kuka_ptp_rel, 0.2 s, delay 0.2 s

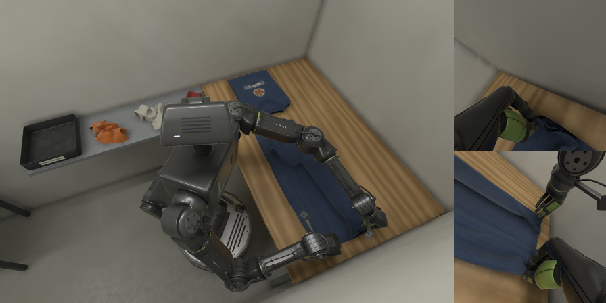R joints 37 12 -34 97 29 -83 6, 529 -44 35, -1 -1 -100, 83 56 -1, 0, tips 13 40 125, 16 56 125, 3 53 126, -13 48 122, -28 49 109. L joints 81 10 -96 48 55 -58 64, 697 96 35, 0 1 -100, -98 -21 0, 0, tips 15 -35 124, 21 -49 125, 7 -47 126, -13 -47 122, -28 -49 109. Torso joints 362. Base. Camera 246 -356 1042, -20 50 -84, 93 36 -1

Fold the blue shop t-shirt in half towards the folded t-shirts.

R: PTP_REL {A1 1.84, A2 0.75, A3 -1.97, A4 1.42, A5 1.20, A6 -1.16, A7 2.79}
L: PTP_REL {A1 1.24, A2 2.31, A3 0.16, A4 3.90, A5 0.14, A6 -1.59, A7 0.76}
